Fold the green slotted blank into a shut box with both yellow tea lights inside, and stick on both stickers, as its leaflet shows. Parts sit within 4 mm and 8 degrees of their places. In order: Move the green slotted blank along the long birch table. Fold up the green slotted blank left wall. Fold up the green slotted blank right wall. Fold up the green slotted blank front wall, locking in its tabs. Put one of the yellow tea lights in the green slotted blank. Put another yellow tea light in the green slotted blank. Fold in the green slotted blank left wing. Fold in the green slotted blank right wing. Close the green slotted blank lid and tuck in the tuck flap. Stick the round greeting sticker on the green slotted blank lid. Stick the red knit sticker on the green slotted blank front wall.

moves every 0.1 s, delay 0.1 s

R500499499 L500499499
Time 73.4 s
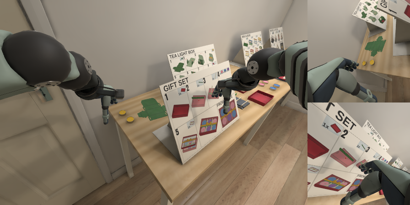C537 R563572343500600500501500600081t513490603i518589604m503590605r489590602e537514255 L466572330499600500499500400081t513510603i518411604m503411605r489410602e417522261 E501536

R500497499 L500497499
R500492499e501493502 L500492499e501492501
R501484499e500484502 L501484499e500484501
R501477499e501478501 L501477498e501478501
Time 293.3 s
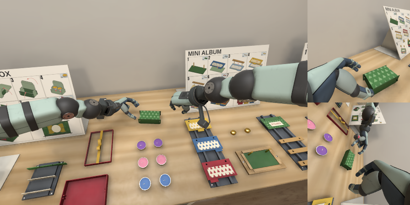C546 R532600332512595528412498547015t512521605i513559606m505537562r492534555e583516260 L479617345569572497496500400062t513498605i520423605m505424605r492466555e393561278 E500546

R516496494505499499500 L495494499
R506498498
R502499499500500499500 L499499500
hold
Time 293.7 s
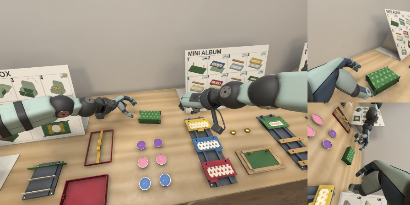C546 R536599331513594532411497546015t512521605i513559606m505537562r492534555e587516257 L478616345569572497496500400062t513498605i520423605m505424605r492466555e393560276 E500546

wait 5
R500499499
hold
hold
hold
Lt500503500i498496501m499511497
Lt500507500i496492500m499529485
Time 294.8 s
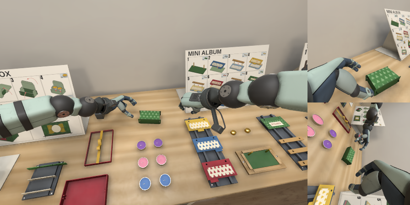C546 R536599331513594532411497546015t512521605i513559606m505537562r492534555e587515257 L478616345569572497495500400062t513499605i520422605m505425605r492466555e393560276 E500546

Lt500510499i495490499m499536469
Lt500509498i495492498m500528461
Lm501513471
Li498498499m501504486
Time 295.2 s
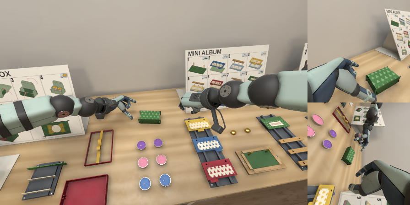C546 R536599331513594532411497546015t512521605i513559606m505537562r492534555e587515257 L478616345569572497495500400059t513509603i514412604m505462567r492466555e393560276 E500546

Lt500502500m501501496
hold
Lm500500499
hold
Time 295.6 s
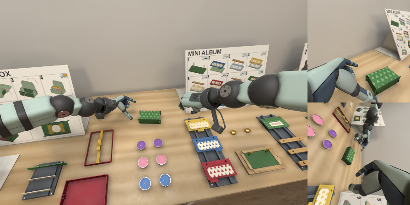C546 R536599331513594532411497546015t512521605i513559606m505537562r492534555e587515257 L478616345569572497495500400061t513511603i513411604m505463563r492466555e393560276 E500546

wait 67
L493495502500494505500t500498501i500507502e501496500
L485491505499487510500t500495501i500511498
R500500499 L482489506498484512500t500492501i500513494
L483491505498484512500t500490497i500512488
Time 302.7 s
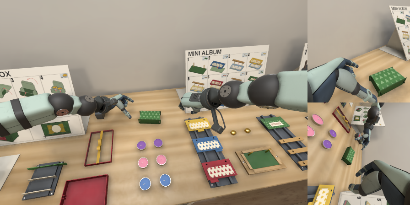C546 R536599331513594532411497546015t512521605i513559606m505537562r492534555e587516257 L473614347563578504507499400054t513509604i513420604m505463563r492466555e394556276 E500546

L483493506498484513500t500490494i500510489
L482494507498484513500i500510493
L482495507498484512500i500510497
L483497506498484512500i501509499
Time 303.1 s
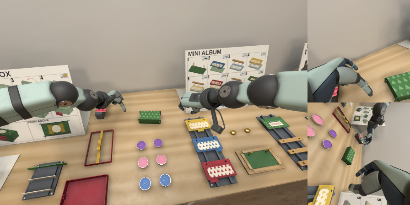C546 R536599331513594532411497546015t512521605i513559606m505537562r492534555e586516257 L465612350546588514530499405033t512494607i513434592m505463563r492466555e401547279 E500546

L483499506498484513500t499500489i501510500
L483500507498484513500t500495490i501505500
L483501507498484512500t500491492i500505500
L483502507498484512500t501489496
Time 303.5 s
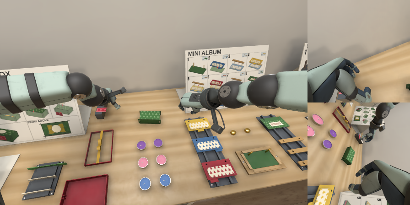C546 R536599331513594532411497546015t512521605i513559606m505537562r492534555e586515257 L457612353526595519551504414026t513492593i514443592m505463562r492466555e413540284 E500546

R500499499 L483502506498485512500t501490499i500502500e537490513
L484502507498485512500t501489500e543487511
L483502507498484513500t500494499i500502499e548488510
L483503507498484513500t500496498i501507497m500500498r500500499e549493510
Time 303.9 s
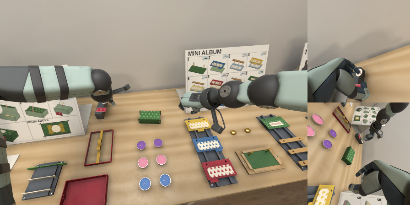C546 R536599331513594532411497546015t512521605i513559606m505537562r492534555e586515257 L449613357504598520567512427013t514480591i514445592m505463562r492466555e430535289 E500546

L484504507498485512500t500502500i500501500m500499500r500499500e545500510
L485505507498487510500t501499500i500499501m500500501e540506511
L487508505499489508500i500499501m500500501e535509510
L490509503499491507500t501492497i501506497m500500498r500500498e529511508
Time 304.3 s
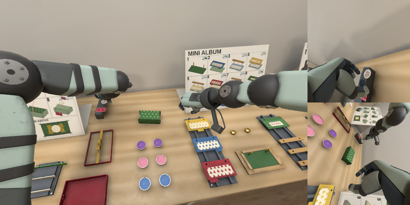C546 R536599331513594532411497546015t512521605i513559606m505537562r492534555e586515257 L441615360484597516578522442011t514479591i515447592m505463562r492466555e446536292 E500546

L495511501t500498500i500499500m500500499r500501500e520510506
L498511500500498502500m500500501e512508505
L499507499m500500501e506505503
L499503499t500501501m500500501
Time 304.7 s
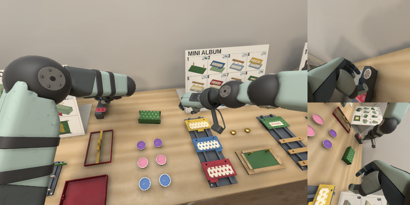C546 R536599331513594532411497546015t512521605i513559606m505537562r492534555e586515257 L439619361478597514581526447007t515475590i515447591m505463562r492467555e452538294 E500546

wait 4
L499499499
hold
hold
hold
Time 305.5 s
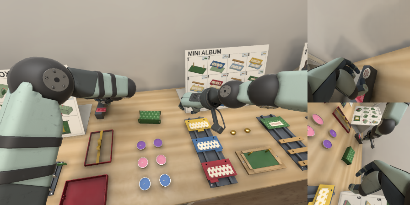C546 R536599331513594532411497546015t512521605i513559606m505537562r492534555e586515257 L439620361478597514581526447008t515476591i515446592m505463562r492467555e452539294 E500546

L497506504500502500500
L495511508500504500500
L496512506500504500500
L498509502
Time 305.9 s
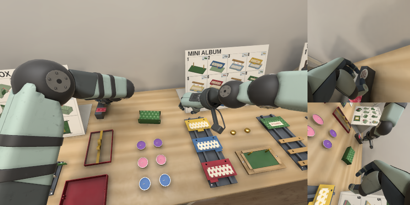C546 R536599331513594532411497546015t512521605i513559606m505537562r492534555e586515257 L438623363479597515578526444008t515476591i515446592m505463562r492467555e451541295 E500546

L499507499
L500505499
hold
L500502499
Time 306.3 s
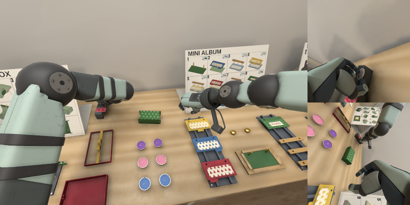C546 R536599331513594532411497546015t512521605i513559606m505537562r492534555e586515257 L438625364478596515578526444009t515476591i515446591m505463562r492467555e451542296 E500546

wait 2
L500501499t500498500i500501501
L500500499t500495500i500504501
hold
Lt500501499i500505500
Li501505500
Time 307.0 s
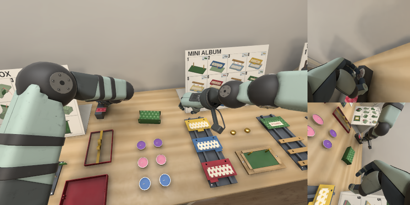C546 R536599331513594532411497546015t512521605i513559606m505537562r492534555e586515257 L438625364478596515578526444006t514475591i515448592m505463562r492467555e451542296 E500546

Li501505500
Li501505500
Li500505500
Li500505500
hold
Li501504500
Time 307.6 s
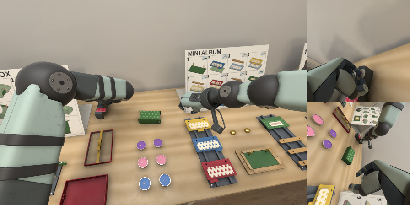C546 R536599331513594532411497546015t512521605i513559606m505537562r492534555e586515257 L437624364478596516578527444004t515476590i516454591m505463562r492467555e451542296 E500546

Li500501500
Lt500497499i500502499m500500499r500499499
L500501499m500500497r500500498
L500500499
L500499499m500500497r500500498
L499498499t500498500i500501500m500500498r500500498
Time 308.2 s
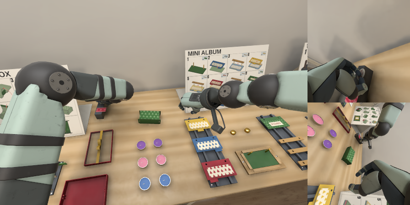C546 R536599331513594532411497546015t512521605i513559606m505537562r492534555e586515257 L438625364479597515578526443001t515474589i516456590m505463559r492466553e451542296 E500546

L498497499m500500498
L498497499i500501500r500499498
L498497499t500498500
L499497499t500498500i500502501
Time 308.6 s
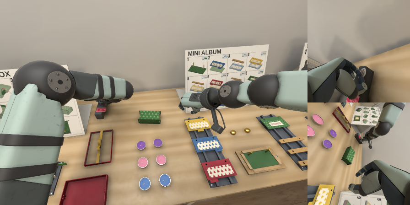C546 R536599331513594532411497546015t512521605i513559606m505537562r492534555e586515257 L437624364479597515578526443000t515472590i516457590m506463558r492466551e451541296 E500546

hold
L500499499t500497501i500501501m500500505r500501505
Lt500495501
hold
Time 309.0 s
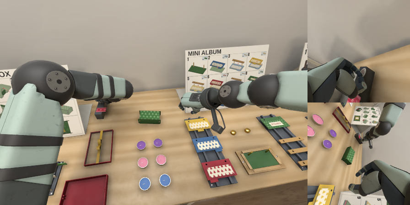C546 R536599331513594532411497546015t512521605i513559606m505537562r492534555e586515257 L437623364479597515578526443000t515469590i516458591m506464561r492466554e451541295 E500546

Lt500495500
hold
L499499499t500498498i500503498m500500499r500500499
L499497499i501503498m500500497r500500498
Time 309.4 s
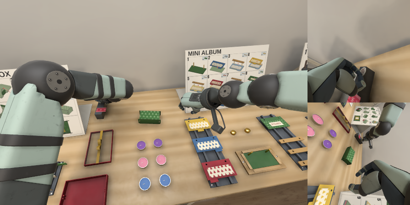C546 R536599331513594532411497546015t512521605i513559606m505537562r492534555e586515257 L437623364479597515578526443000t514467591i516457592m506463562r492466556e451541295 E500546

L499496499t501498498
L499495499m500500497r500500497
L498494500m500500498
L497491501i500503499m500500498
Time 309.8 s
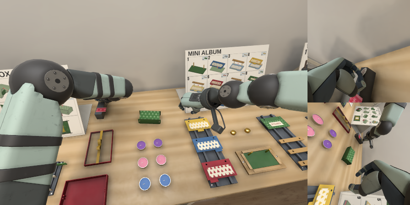C546 R536599331513594532411497546015t512521605i513559606m505537562r492534555e586515257 L437621364479597515578526443000t515467590i517458591m506463559r492466552e451540295 E500546

L497488501r500499499
L497487500i500502499r500499499
L497487500
L498487500
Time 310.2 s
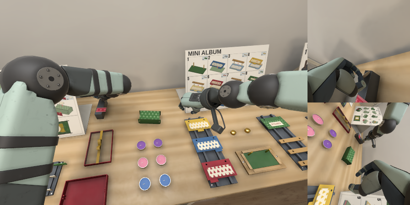C546 R536599331513594532411497546015t512521605i513559606m505537562r492534555e586515257 L436617364479597515578526443000t515467590i516458591m506463558r492465551e450537293 E500546

L498490501
L499495500
hold
hold
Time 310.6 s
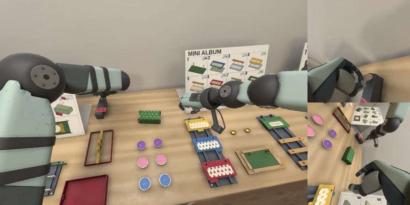C546 R536599331513594532411497546015t512521605i513559606m505537562r492534555e586515257 L436614365479597515578526443000t515467590i516458591m506463558r492465551e450536292 E500546

hold
hold
hold
L512494496501508500500
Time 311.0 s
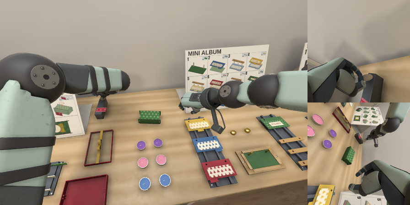C546 R536599331513594532411497546015t512521605i513559606m505537562r492534555e586515257 L436614365479597515578526443000t515467590i516458591m506463558r492465551e450536292 E500546

L524490492501516500500
L532489489502521500500
L534493489502522500500
L536497490502523500500
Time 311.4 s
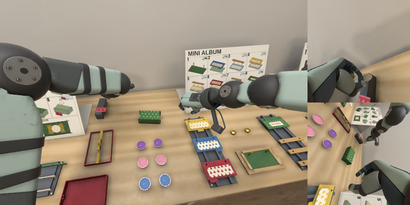C546 R536599331513594532411497546015t512521605i513559606m505537562r492534555e586515257 L448611362484596522560528425000t515467590i516458591m506463558r492465551e448529287 E500546

L537499490501524501500
L537499490501525501500
L537499490502525500500
L537499489502525500500
